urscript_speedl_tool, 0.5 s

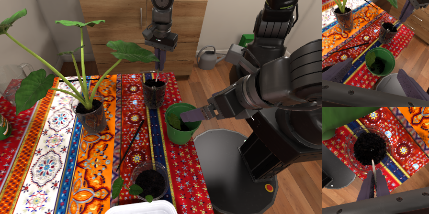R 18 448 609, 0 100 2, -93 0 38, 8. L 127 349 309, -35 82 46, 79 -1 61, 110. Camera 1360, 4 76 65, 100 -5 0

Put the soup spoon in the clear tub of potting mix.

speedl(in_tool([0.001, 0.000, -0.001, 0.00, 0.00, 0.00]), a=5) # right
rq_move(185) # right
speedl(in_tool([0.000, 0.000, 0.000, 0.00, 0.00, 0.00]), a=5) # left
rq_move(1) # left
